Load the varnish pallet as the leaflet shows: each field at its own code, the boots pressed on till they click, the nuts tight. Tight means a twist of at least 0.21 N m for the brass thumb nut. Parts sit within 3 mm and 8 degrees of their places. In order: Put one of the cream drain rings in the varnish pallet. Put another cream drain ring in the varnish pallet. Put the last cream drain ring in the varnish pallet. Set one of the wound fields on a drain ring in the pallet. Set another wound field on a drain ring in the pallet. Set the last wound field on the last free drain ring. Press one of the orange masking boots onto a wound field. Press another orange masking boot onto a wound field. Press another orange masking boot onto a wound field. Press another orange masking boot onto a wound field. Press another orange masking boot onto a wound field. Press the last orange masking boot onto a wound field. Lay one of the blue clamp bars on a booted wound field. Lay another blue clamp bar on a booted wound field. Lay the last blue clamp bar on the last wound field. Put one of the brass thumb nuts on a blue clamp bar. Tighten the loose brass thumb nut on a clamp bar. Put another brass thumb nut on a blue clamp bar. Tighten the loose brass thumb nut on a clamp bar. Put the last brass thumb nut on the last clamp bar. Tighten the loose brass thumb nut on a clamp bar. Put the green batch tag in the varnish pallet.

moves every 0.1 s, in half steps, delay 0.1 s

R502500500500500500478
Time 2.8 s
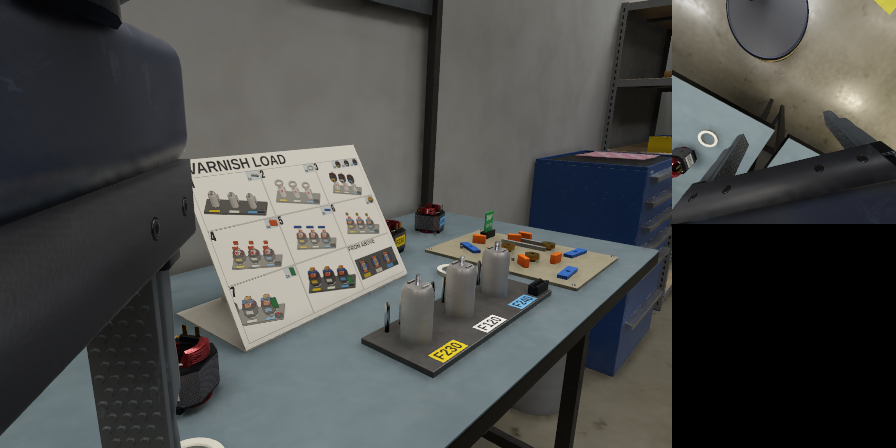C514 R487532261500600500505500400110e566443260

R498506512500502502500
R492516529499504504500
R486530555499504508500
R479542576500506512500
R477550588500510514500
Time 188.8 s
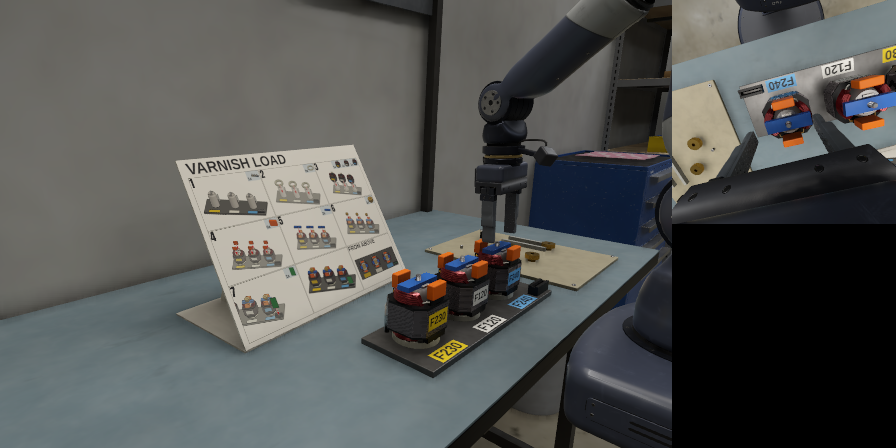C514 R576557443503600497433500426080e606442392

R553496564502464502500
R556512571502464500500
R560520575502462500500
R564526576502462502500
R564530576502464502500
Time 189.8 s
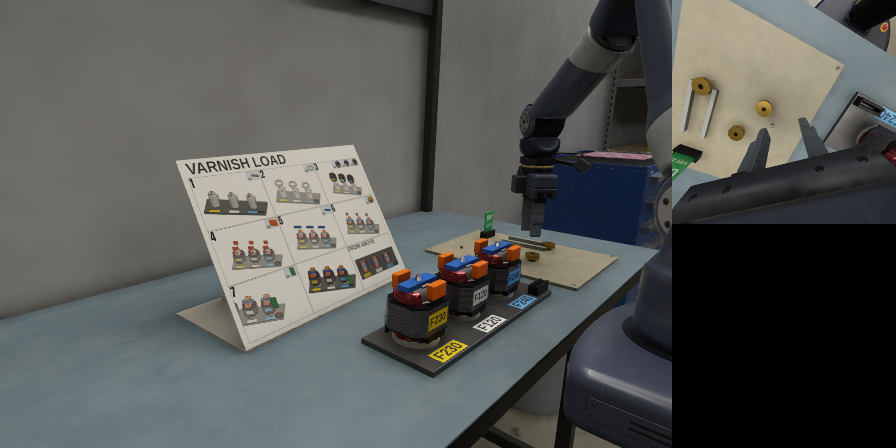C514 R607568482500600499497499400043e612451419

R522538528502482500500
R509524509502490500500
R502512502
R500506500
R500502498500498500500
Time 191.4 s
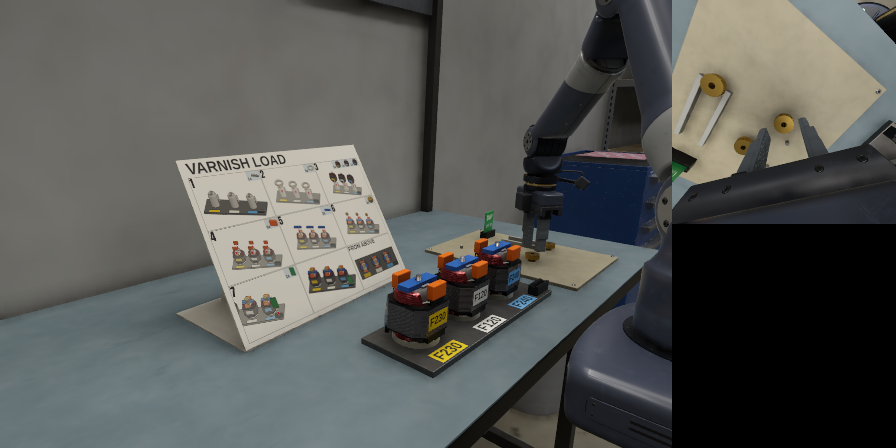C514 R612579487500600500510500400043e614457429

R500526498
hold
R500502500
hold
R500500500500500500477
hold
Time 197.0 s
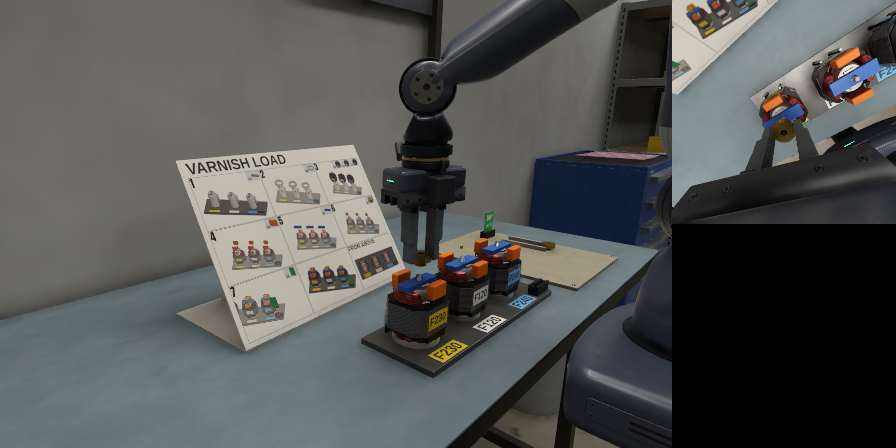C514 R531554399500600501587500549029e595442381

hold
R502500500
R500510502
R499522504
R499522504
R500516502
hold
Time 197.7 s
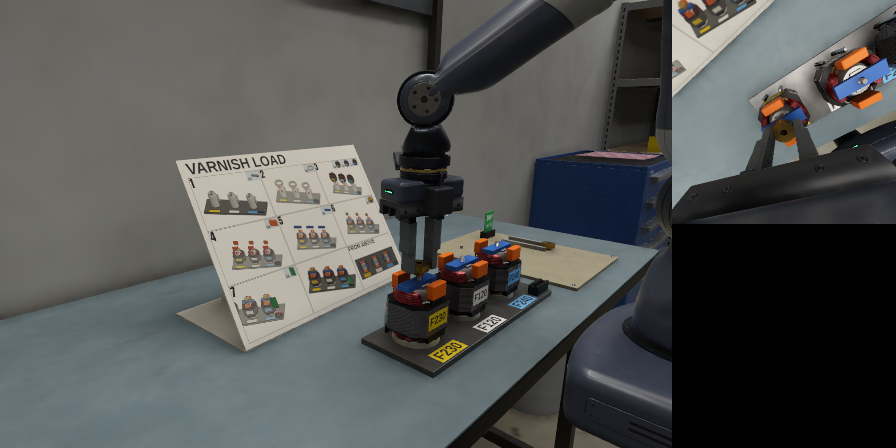C514 R531558399500600501587500549029e592443382

hold
R502500500500544500500
R502500500500588500500
R502500500500606500500
R502500500500608500500
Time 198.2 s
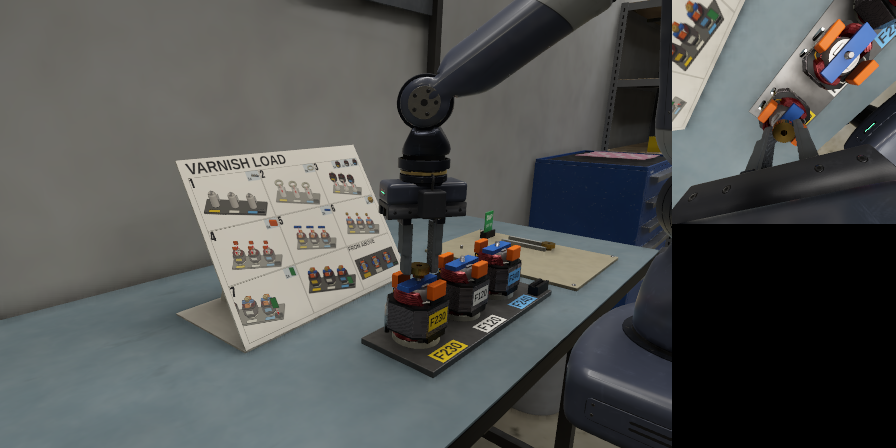C514 R531559399500600501600500508029e591443382

R502500500500606500500
R502500500500606500500
R502500500500606500500
R502500500500604500500
R502500500500606500500
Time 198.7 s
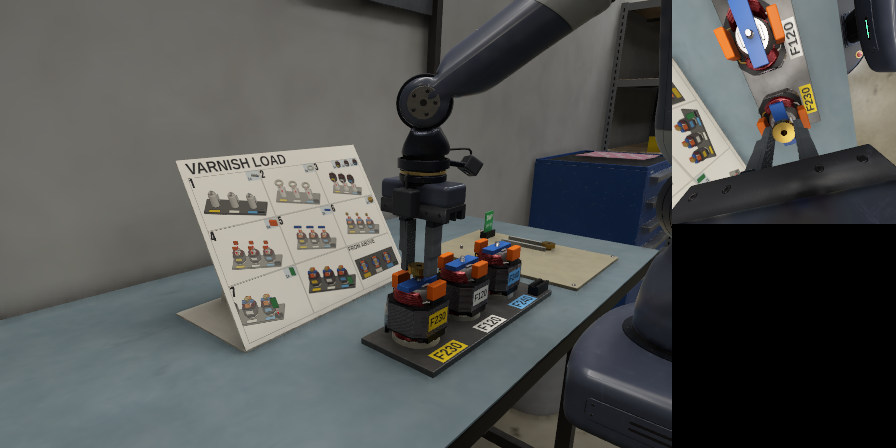C514 R531559399500600500560500420029e591443382

R502500500500608500500
R502500500500606500500
R502500500500606500500
R502500500500608500500
R502500500500606500500
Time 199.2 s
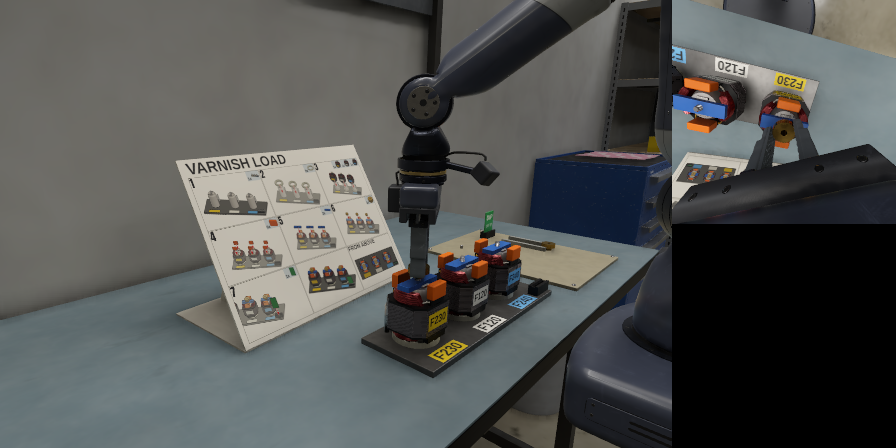C514 R531559399500600500473500404029e591444382

R502500500502604500500
R502500500502604500500
R502500500500606500500
R502500500500608500500
R502500500500608500500
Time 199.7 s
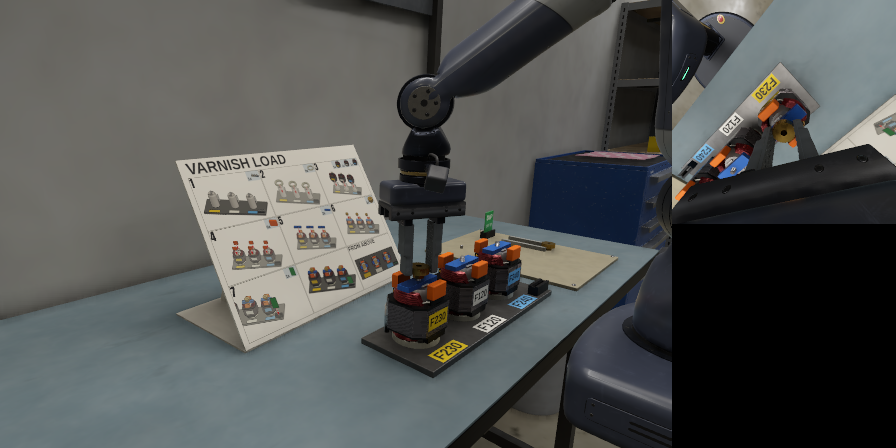C514 R531559399500600500402500482029e591443382

R502500500500606500500
R502500500500606500500
R502498500500606500500
R502498500500606500500
R502498500500606500500
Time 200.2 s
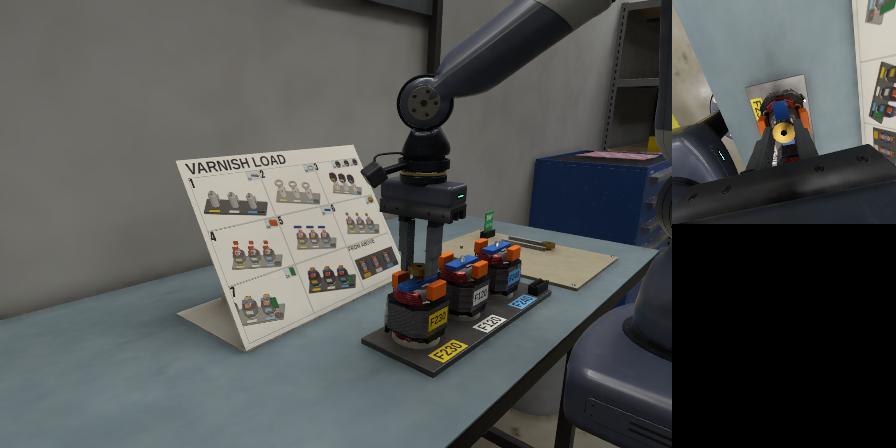C514 R531559399500600500433500574029e591443382

R502498500500604500500
R502496500500600500500
R502496500500562500500
R502496500500522500500
hold
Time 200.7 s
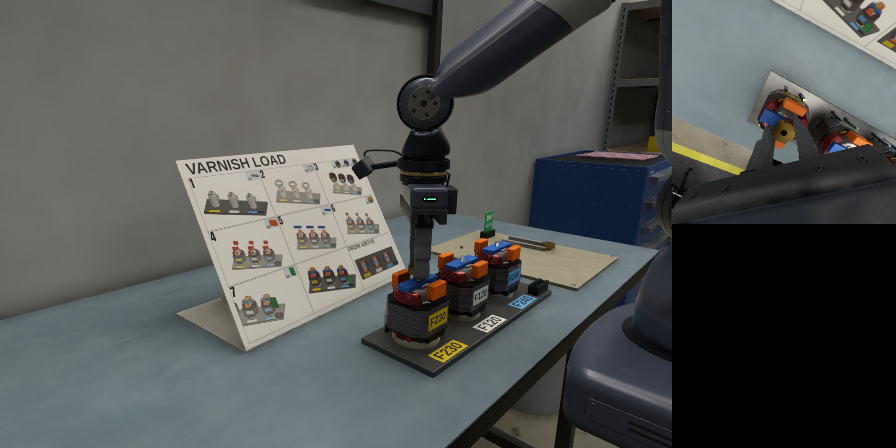C514 R531559399500600500503500600029e591443382

hold
R502498500500500500510
R502498500500500500509
hold
hold
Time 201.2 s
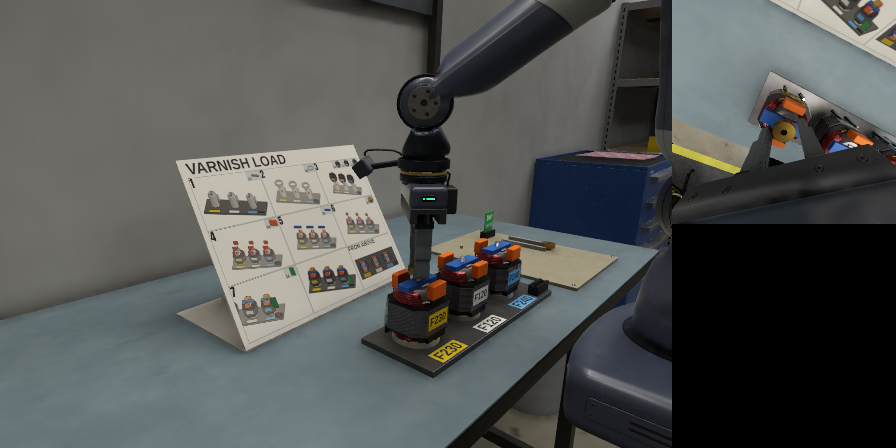C514 R531559399500600500504500600038e591443382

R502498500500492500500
R502498500500454500500
R502500500500412500500
R502500502500394500500
R502498502500392500500
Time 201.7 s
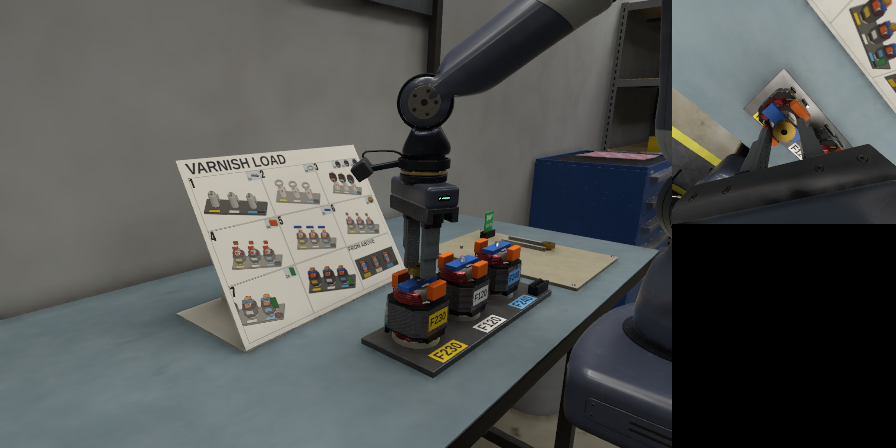C514 R531559399500600501460500592038e591443382

R502498500498392500500
R502500500498392500500
R500500500500388500500
R500498500500390500500
R502498500500392500500
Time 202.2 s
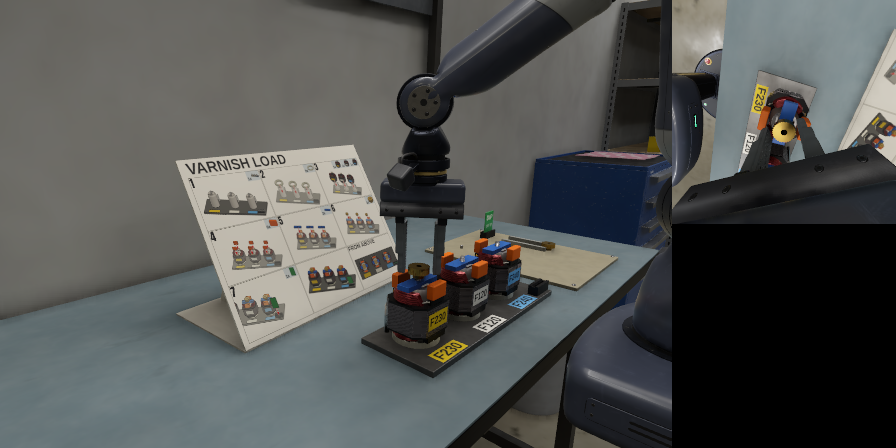C514 R531559399500600501401500511038e591443382

R502498500500392500500
R502500500500390500500
R502500500498392500500
R502500502498390500500
R502498502500392500500
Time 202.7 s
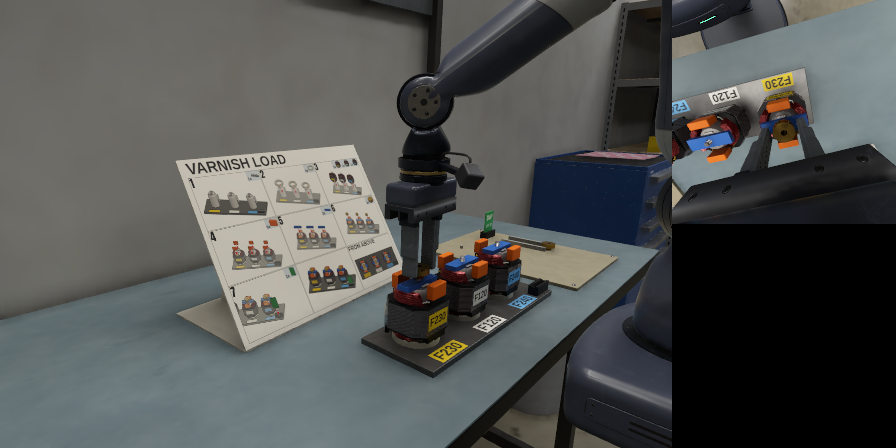C514 R531559399500600500440500420038e591443382

R502498500500392500500
R502500500500392500500
R500500500500392500500
R502500500500392500500
R502498500500390500500
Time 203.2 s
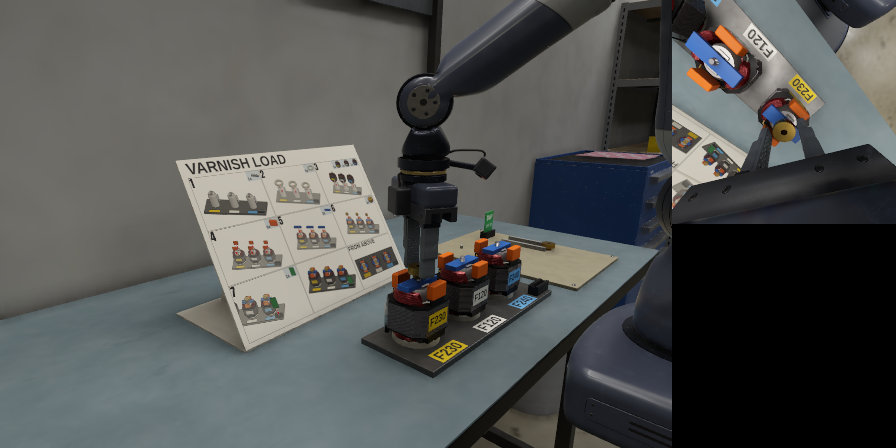C514 R531559399500600500538500408038e591443382

R502498500500392500500
R502498500500390500500
R502500500500390500500
R502500500500392500500
R502500500500392500500
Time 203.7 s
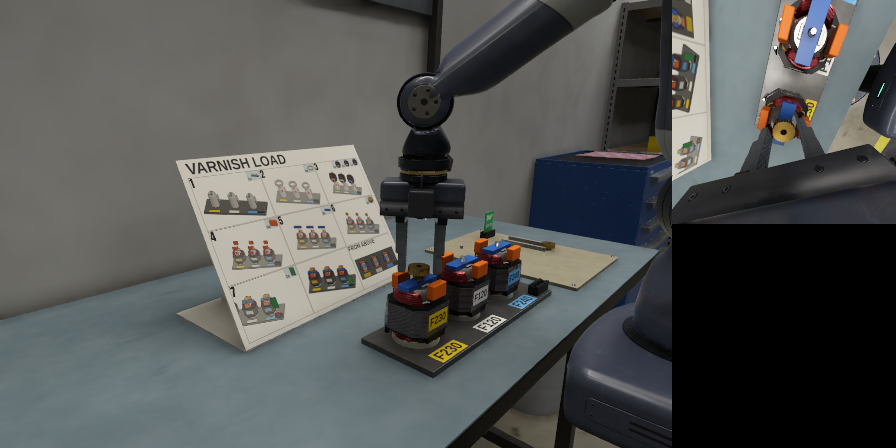C514 R531559399500600501599500486038e591443382

R502498502500390500500
R500498502498390500500
R500500500498390500500
R502500500500400500500
R502498500500438502500
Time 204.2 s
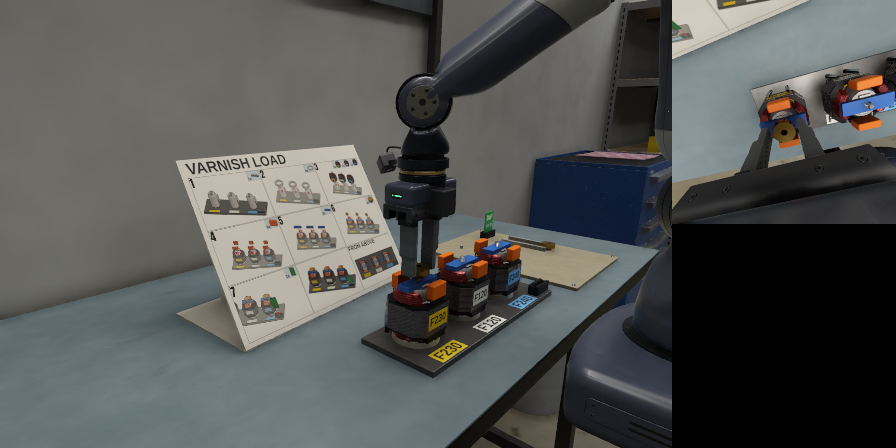C514 R531559399501600500563500578038e591444382

R502498500500478502500
hold
R502500500500500500482
hold
hold
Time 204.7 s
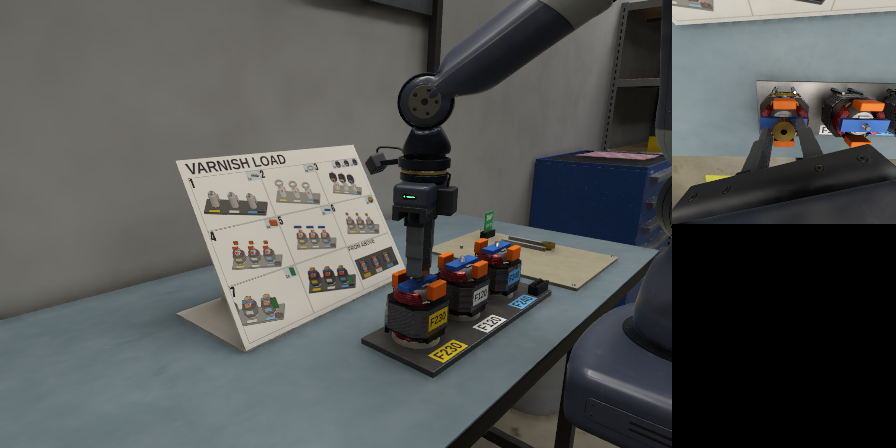C514 R531559399500600500547500588031e591443382

hold
R502500500500508500500
R502500500500546500500
R502500500500588500500
R502500500500606500500
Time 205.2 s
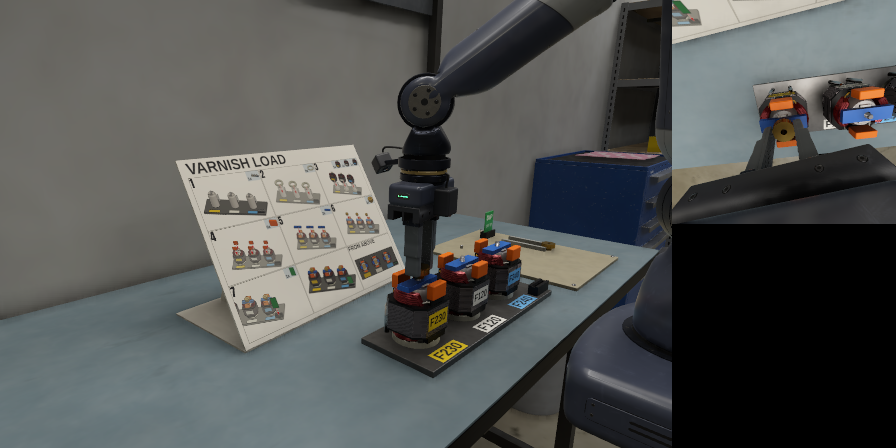C514 R531559399500600500567500574029e591443382

R502500502500608500500
R502500502500610500500
R502500502500610500500
R502500500500610500500
R502500500500610500500
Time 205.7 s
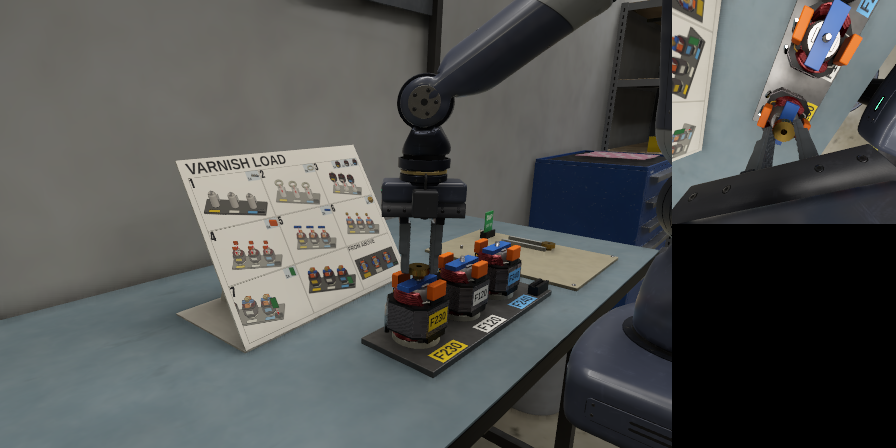C514 R531559399500600500598500481029e591443382

R502500500500610500500
R502500500500610500500
R502500500500608500500
R502500500500608500500
R502500500500610500500
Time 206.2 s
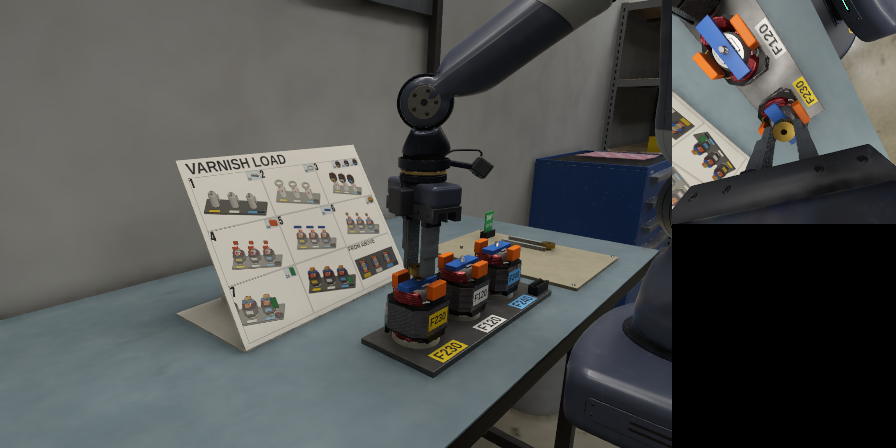C514 R531559399500600500533500406029e591443382

R502500500500610500500
R502500500500612500500
R502500500500610500500
R502500500500610500500
R502500500500610500500
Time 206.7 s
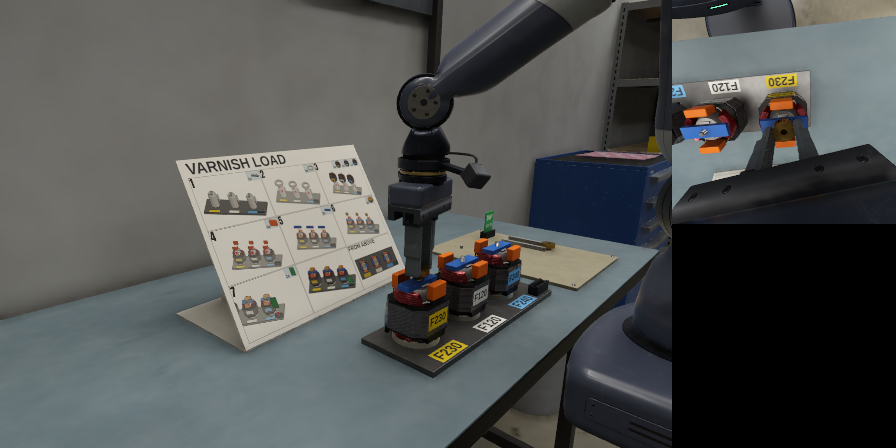C514 R531559399500600500435500424029e591443382

R502500500500608500500
R502500500500608500500
R502500500500608500500
R502500500500610500500
R502500500500610500500
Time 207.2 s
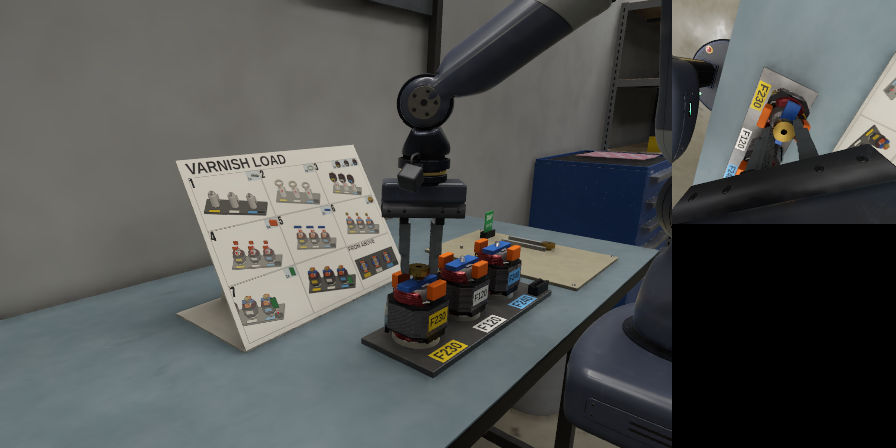C514 R531559399500600500402500518029e591443382

R502500500500610500500
R502500500500608500500
R502500500500610500500
R502500500500608500500
R502500500500600500500
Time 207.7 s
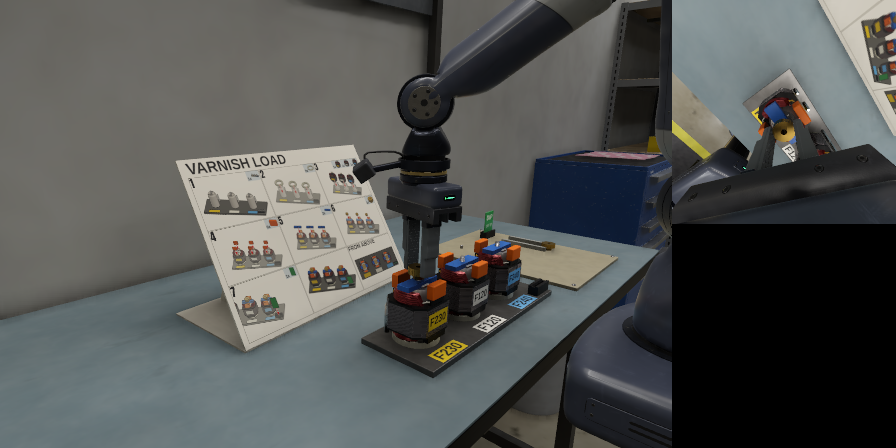C514 R531559399500600500466500594029e591443382

R500500500500564500500
hold
R502500500500504500500
hold
hold
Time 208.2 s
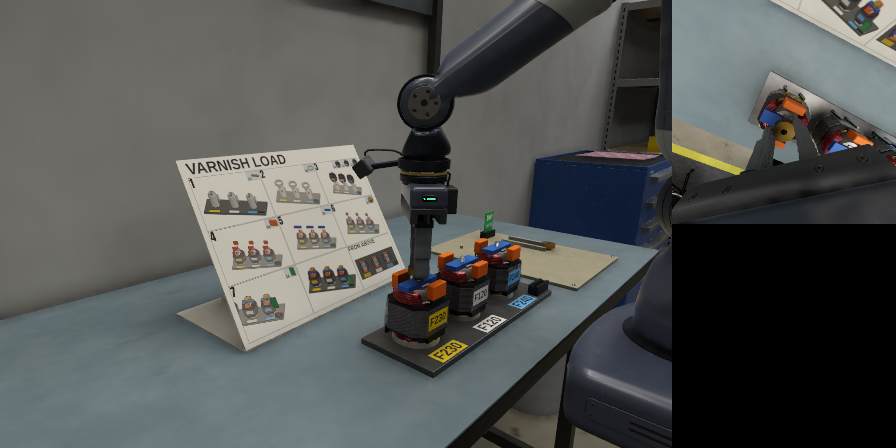C514 R531559399500600500504500600029e591443382

R502500500500500500510
R502500500500500500509
hold
hold
R500498500500492500500
R500498502500454500500
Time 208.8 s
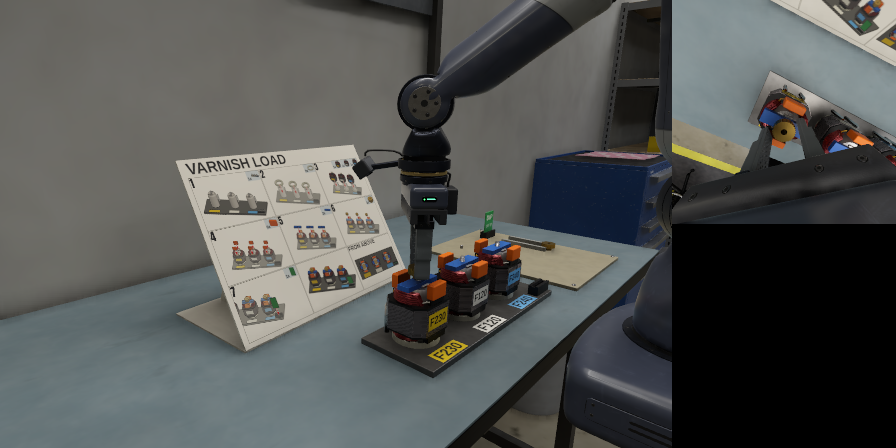C514 R531559399500600500504500600038e591443382

R502498502500412500500
R502500500500394500500
R502500500500392500500
R502500500500390500500
R502498500500390500500
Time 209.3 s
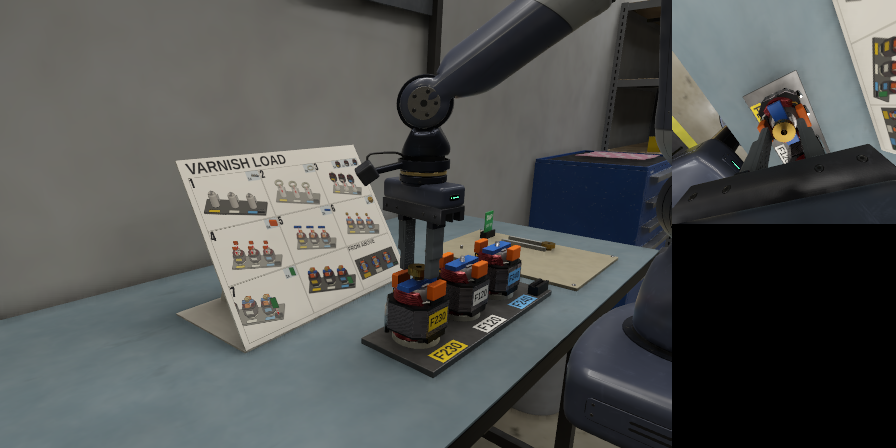C514 R531559399500600501434500575038e591443382

R502498500498392500500
R502500500498392500500
R502500502500390500500
R502498500500390500500
R500498500500390500500
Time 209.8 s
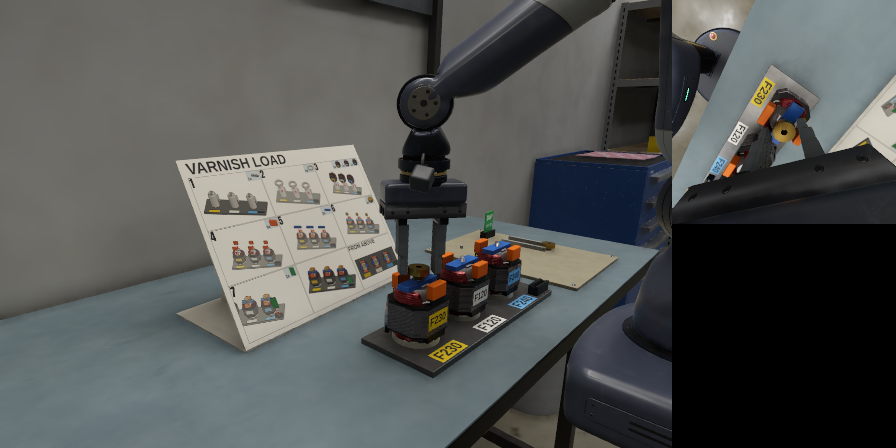C514 R531559399500600500402500481038e591443382

R500500500500390500500
R502500500500392500500
R502500500500392500500
R502498502500392500500
R502498502500390500500
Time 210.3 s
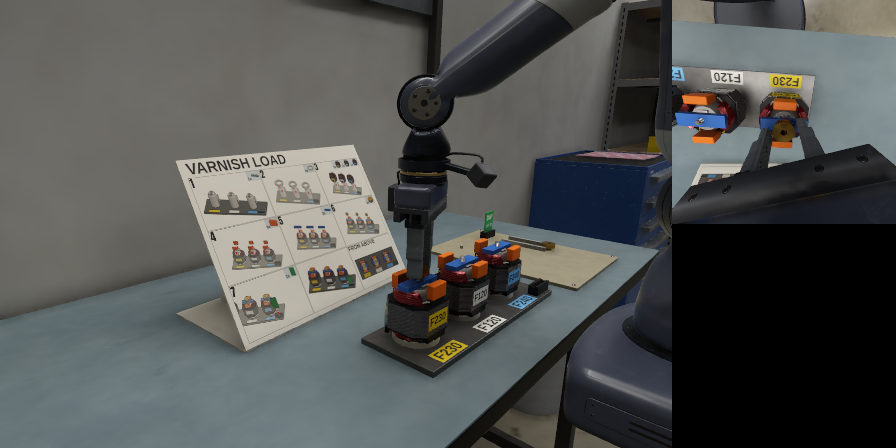C514 R531559399500600501467501406038e591443382

R502500500500390500500
R502500500500390500500
R502500500500390500500
R502498500500392500500
R502498500500392500500
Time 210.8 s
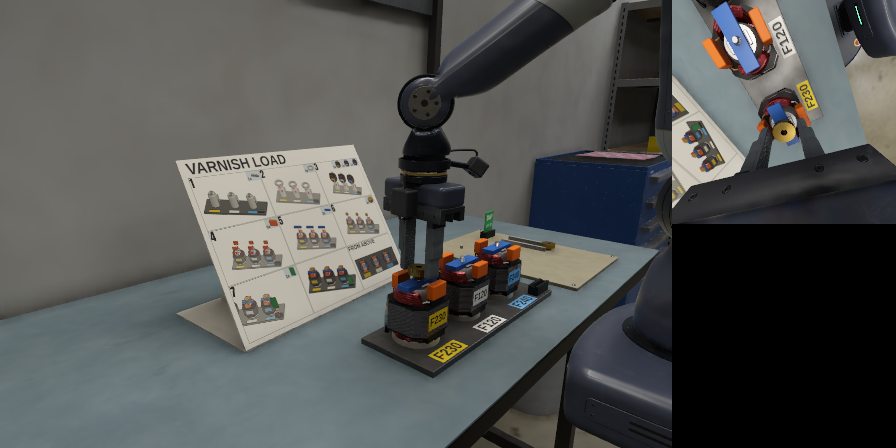C514 R531559399500600500565500424038e591443382

R500500500500392500500
R500500500500390500500
R502500500500392500500
R502498500500390500500
R502498502500390500500
